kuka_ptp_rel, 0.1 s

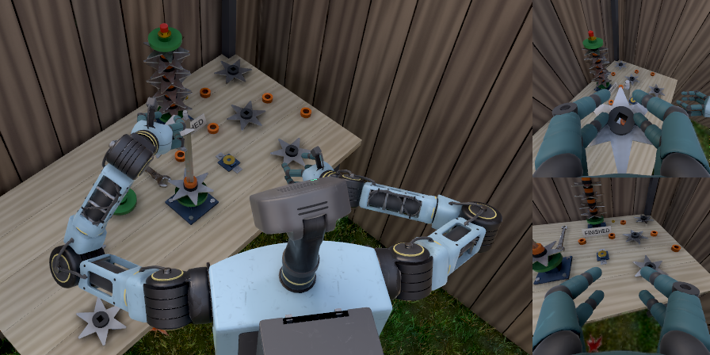R joints 56 62 -76 128 18 -46 151, 529 -117 160, 78 38 -50, 44 -90 0, 50, tips 19 -33 131, 19 33 131, -19 33 131, -19 -33 131. L joints 49 45 -3 134 63 -99 116, 477 218 421, 81 -31 -50, -36 -93 -1, 28, tips 19 22 131, 19 -22 131, -19 -25 132, -19 25 132. Torso joints 589. Base. Camera -456 191 1429, 60 -14 -79, -15 -99 5

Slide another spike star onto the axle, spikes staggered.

R: PTP_REL {A1 0.03, A2 0.02, A3 0.01, A4 0.01, A5 0.05, A6 0.00, A7 -0.02}
R: GRIP(50.4)
L: PTP_REL {A1 0.55, A2 0.73, A3 -0.52, A4 -0.05, A5 0.54, A6 0.43, A7 0.50}
L: GRIP(27.9)
L: SET_middle({middle_x 0.0, middle_y 1.0, middle_z 0.0})
